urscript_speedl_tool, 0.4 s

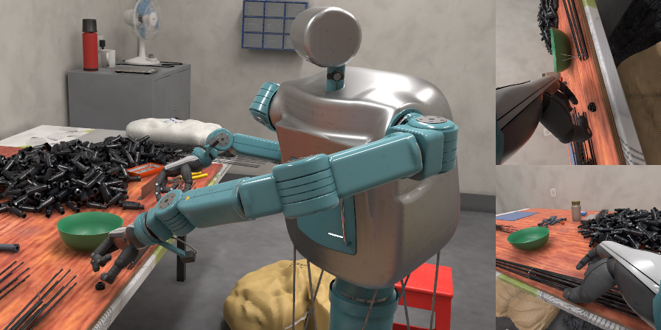R -189 506 1493, -9 74 -67, -99 0 13, 31, tips 15 15 125, 15 78 125, 7 43 75. L -280 526 1051, -60 70 -38, 54 0 -84, 17, tips 17 -25 106, 17 -70 108, 6 -44 75. Camera 553, 1 26 97, 100 -4 0

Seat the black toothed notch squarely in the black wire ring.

speedl(in_tool([0.001, -0.001, 0.025, 0.00, 0.00, 0.00]), a=5) # right
rq_move(173) # right
set_thumb([0.000, 0.000, 0.000]) # right
set_index([0.000, 0.000, 0.000]) # right
set_middle([0.000, 0.000, 0.000]) # right
speedl(in_tool([0.022, 0.001, 0.023, -0.01, 0.02, 0.00]), a=5) # left
rq_move(208) # left
set_thumb([0.000, 0.000, 0.000]) # left
set_index([0.000, 0.000, 0.000]) # left
set_middle([0.000, 0.000, 0.000]) # left
